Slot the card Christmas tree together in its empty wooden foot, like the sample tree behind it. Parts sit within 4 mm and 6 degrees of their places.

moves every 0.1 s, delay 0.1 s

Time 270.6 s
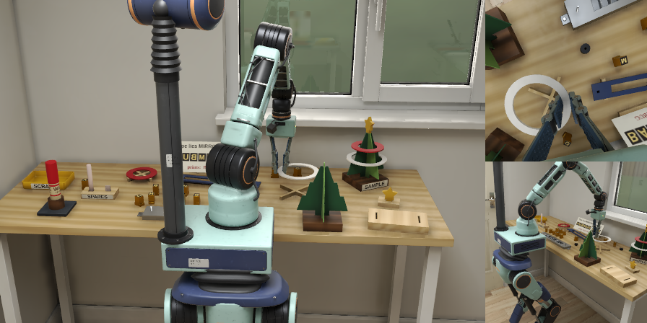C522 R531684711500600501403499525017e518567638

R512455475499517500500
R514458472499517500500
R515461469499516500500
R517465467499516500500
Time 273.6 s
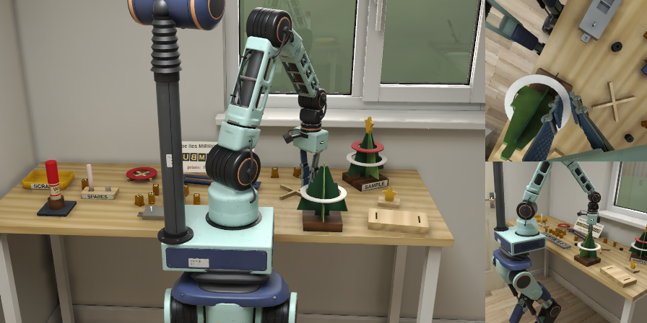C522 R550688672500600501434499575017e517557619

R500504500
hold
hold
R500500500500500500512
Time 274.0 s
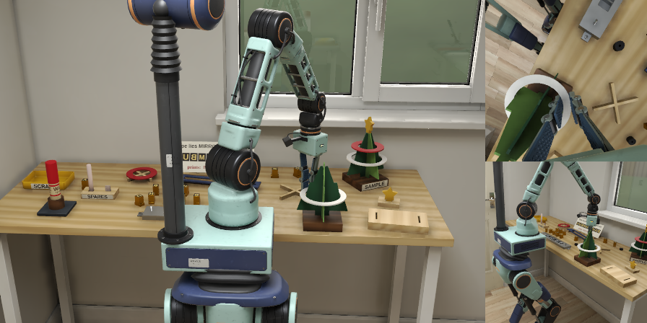C522 R550689672500600501434499575017e517557619

hold
hold
hold
hold
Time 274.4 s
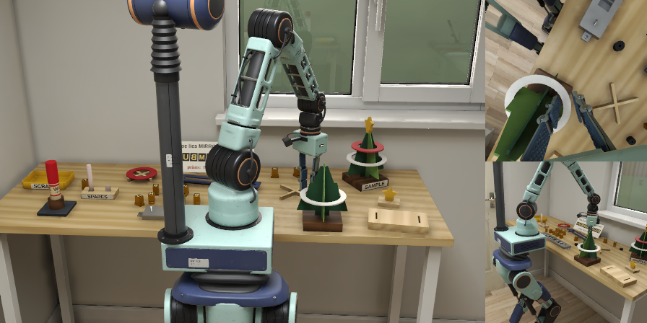C522 R550689672500600501434499575029e517557619

hold
R500489500
R499478500
R494473501
R487475503
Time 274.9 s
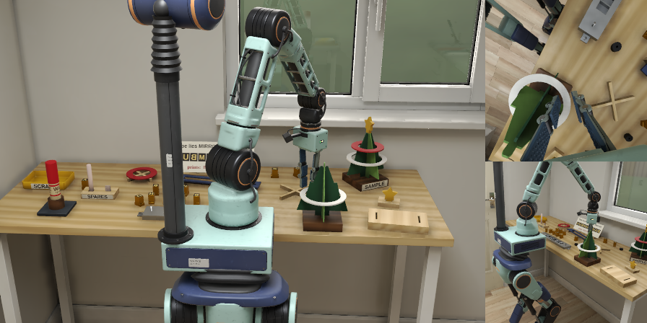C522 R550683672500600501434499575029e513555615

R473477508
R460480512
R453483515
R452486516500500500540
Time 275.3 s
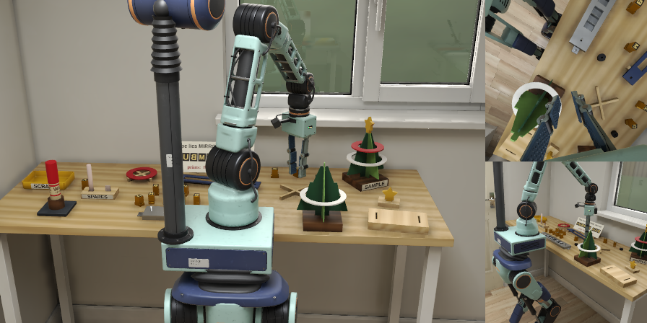C522 R536673676501600501434500575029e505552610

R451487517500500500540
R452489517500500501540
R453490519500500501540
R452491521500500501540
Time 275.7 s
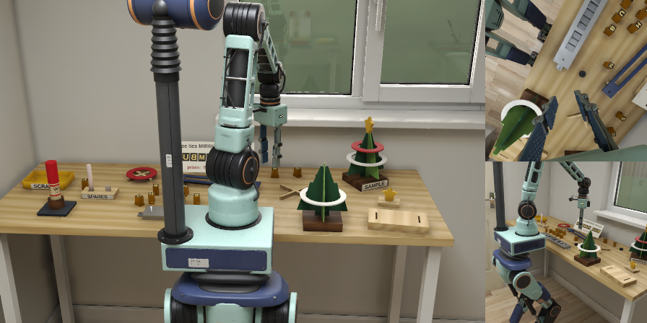C522 R515668683501600501434500575056e500552610

R451493521500500501540
R451494522500500501540
R453495522500500501540
R452495524501500500529
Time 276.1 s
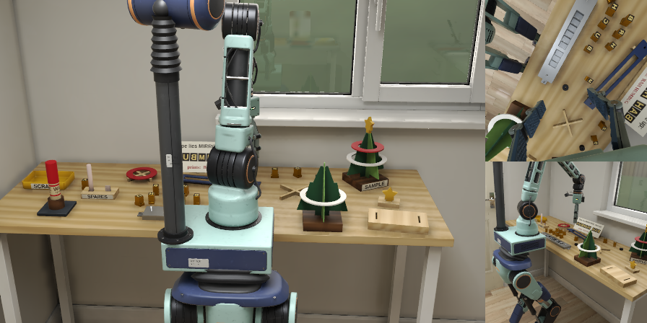C522 R494665693501600500434500575112e498553617

R452496525501498500500e498507524
R453498525501496500500e498509526
R455499525502494500500
R453499526503491500500
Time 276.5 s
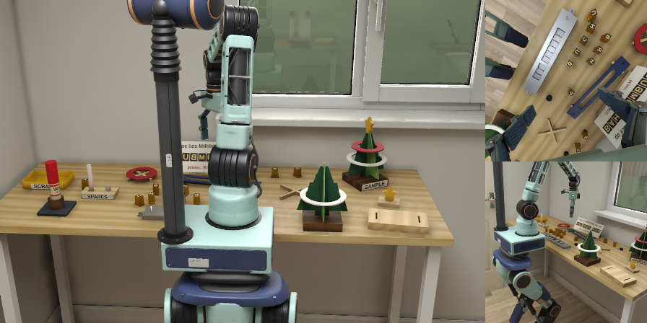C522 R473663703501600501431500573134e496557628

R454500527504489499500
R455502528504488499500
R455504528504487499500
R456505529504487499500
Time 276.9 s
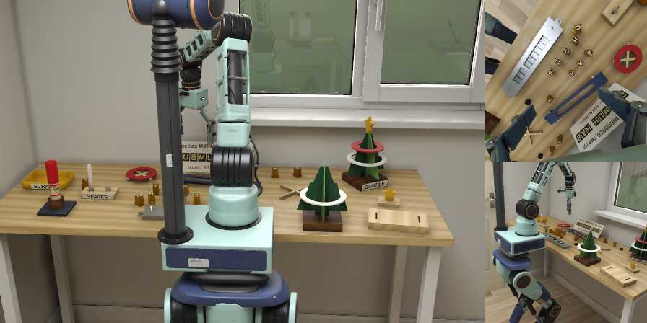C522 R452663715503600506420499560134e489564641

R456506529505488499500
R457508530505488499500
R457511531505487499500
R458514532504487498500
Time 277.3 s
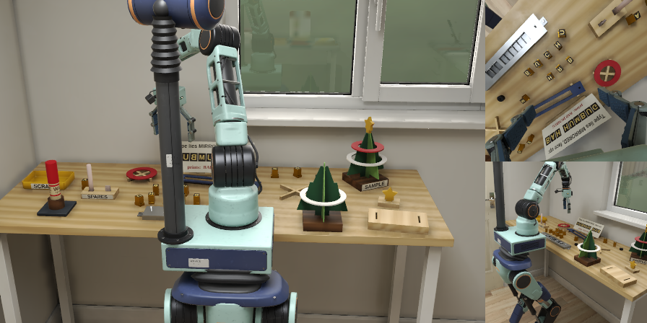C522 R433666728503599512410498544134e479575653

R461516531504488498500
R462519531505488499500
R464524531505487499500
R467529529504487499500
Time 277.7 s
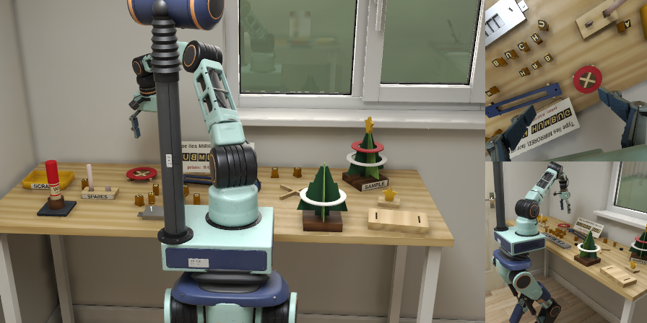C522 R415674742504598518403499526134e465592663

R471535527504488499500
R476540524505489499500
R484539517504491499500
R491536510503494500500e495525509
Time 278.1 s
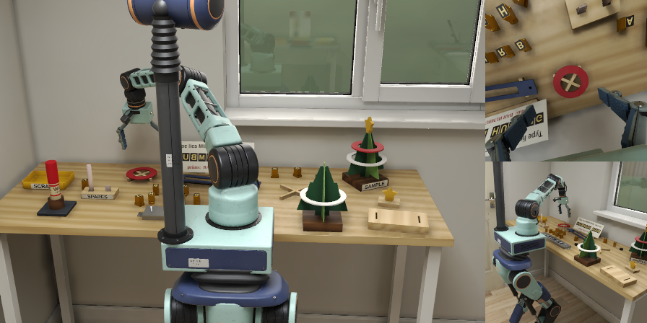C522 R404690752503597523400501509134e455610669

R496528506
R499520503
R499512501
R500507500
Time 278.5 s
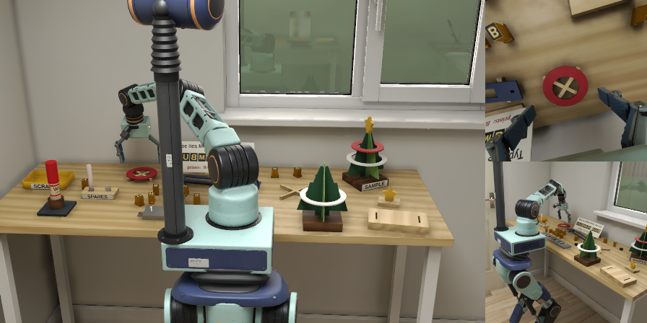C522 R402701754502597525400500506134e455616670

hold
hold
R500500500
hold
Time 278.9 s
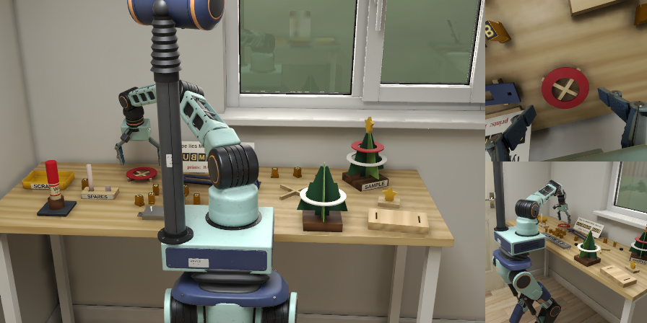C522 R402702754501597525400500506134e455616670

R500501500
R499506499500499500500
R499511499
R499514499
R499514499
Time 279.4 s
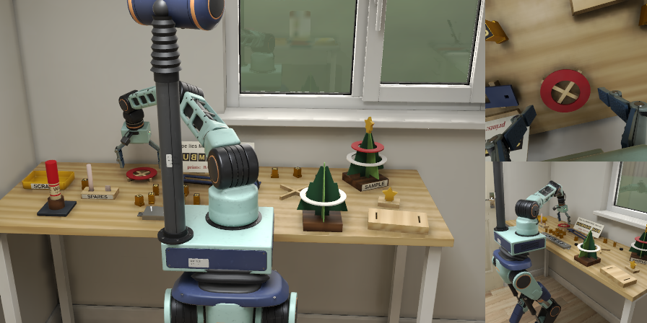C522 R402706754501597525400500505134e455617671

R500514499
R500512500
R500508500
R500505500
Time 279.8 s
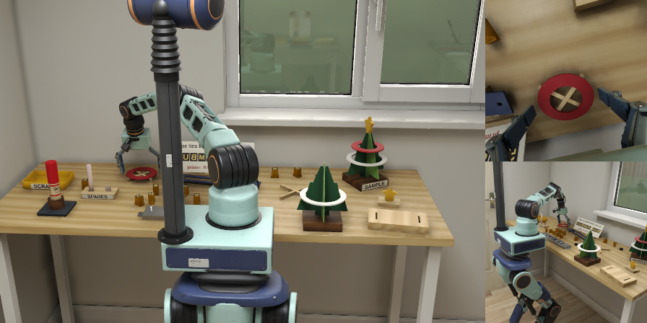C522 R401711754501597525400500505134e454620671

R500502500
hold
R500500500500500500475
R500500500
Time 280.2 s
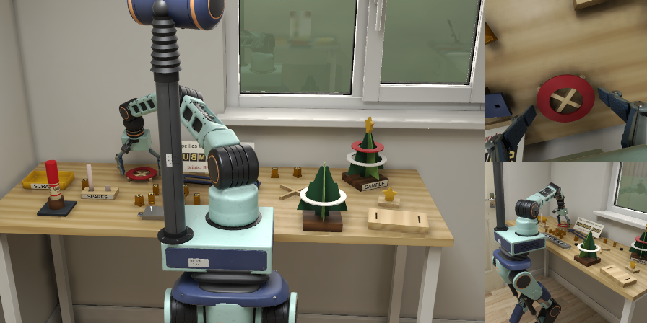C522 R401712754501597525400500505132e454620671

hold
hold
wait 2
R500500500500500500493
R500500500500500500504
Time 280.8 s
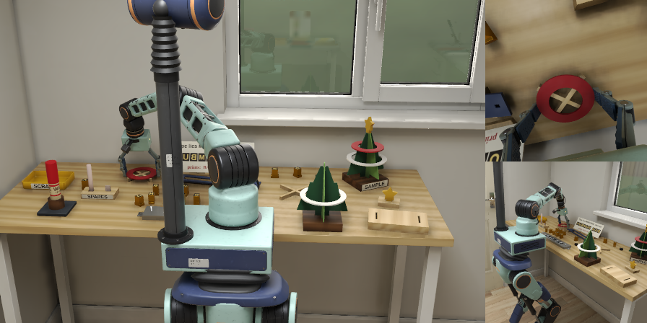C522 R401712754501597525400500505115e454620671

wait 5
Re493498497
Re489496494
Re487495492
R500500500500500500500e486497492
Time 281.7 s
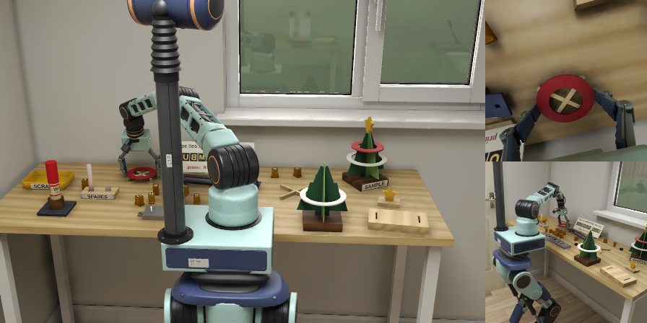C522 R401712754501597525400500505115e451619669

R500500500e486499492
Re487499492
Re487500493
Re488500492
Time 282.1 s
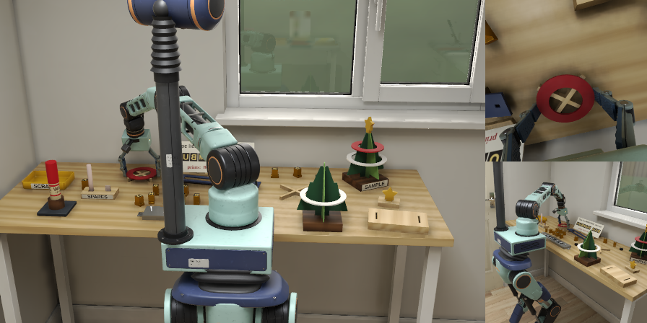C522 R401712754501597524400500505115e445618665

Re488501492
R501493499
R502484498
R508474491
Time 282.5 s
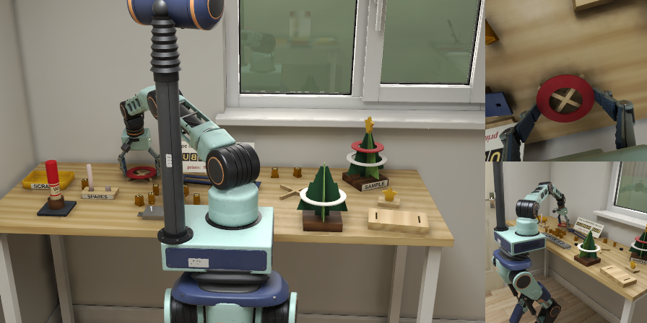C522 R402708753501597525400500505115e442616663

R515469478e503451480
R521468469500499500500
R526472464
R530477464498499499500
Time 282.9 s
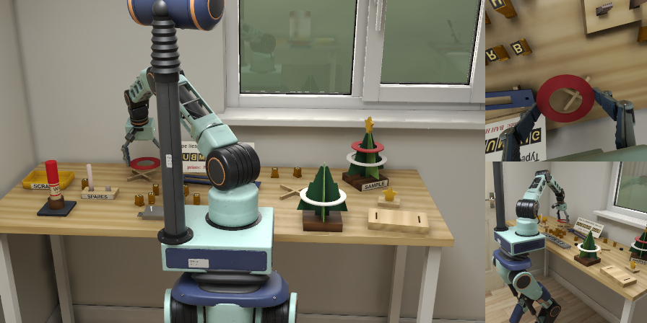C522 R410695742500597526400499504115e446592652

R532478462498498499500
R533480463499498499500
R535481464499498499500
R536482465499498499500
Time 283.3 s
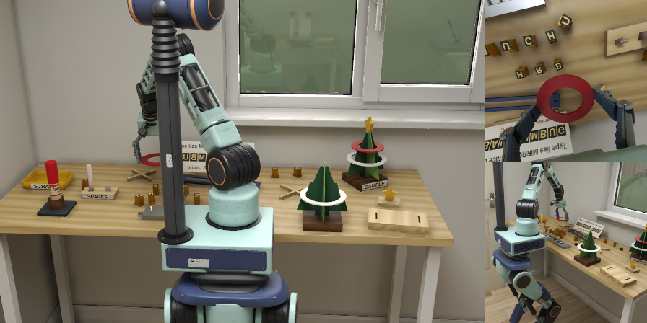C522 R425686725499597525400499501115e456573639

R537482466499498499500
R538483466499498499500
R539484467498498499500
R540485468498498499500
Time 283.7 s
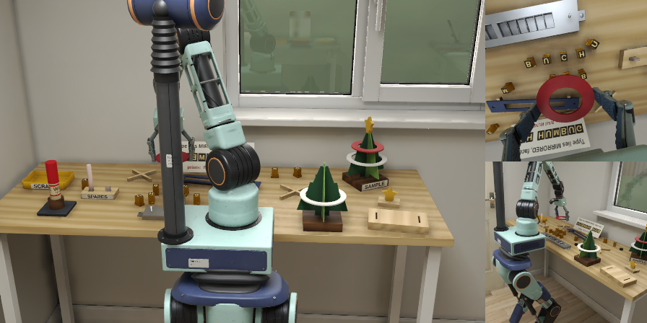C522 R441679710499597525400499497115e468560626

R541485469499498499500
R543485470499498499500
R543486471499498500500
R543487473499498499500
